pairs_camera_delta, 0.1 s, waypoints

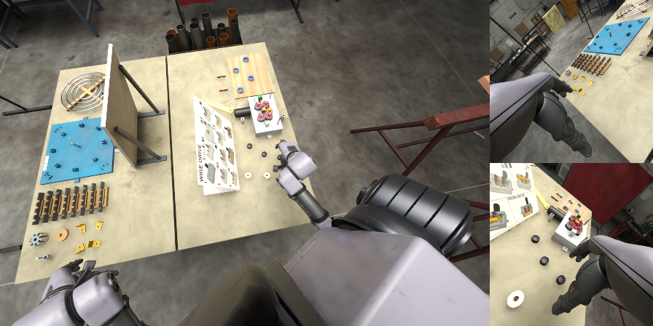R 165 -27 754, 0 31 95, -9 -95 31, 92, tips 16 -7 124, 25 99 126, 5 100 125, -11 40 66, -27 37 59. L -441 314 480, 0 32 95, 99 16 -6, 96, tips 15 12 123, 26 -105 124, 5 -106 125, -16 -106 122, -40 -102 103. Base. Camera 842, 0 -32 -95

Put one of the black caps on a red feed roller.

R: position x=+30 y=+50 z=+0 rotation rx=+0.0 ry=-2.0 rz=-6.2 grip=-25 thumb thumb_x=-1 thumb_y=+14 thumb_z=+0 index index_x=-1 index_y=-12 index_z=+0 middle middle_x=+0 middle_y=-14 middle_z=+0 ring ring_x=+0 ring_y=+0 ring_z=+0 little little_x=+0 little_y=+1 little_z=-1 | L: position x=+0 y=+0 z=+0 rotation rx=+0.0 ry=+0.1 rz=+0.0 | base forward=+0 left=+0 turn_left=+0.0
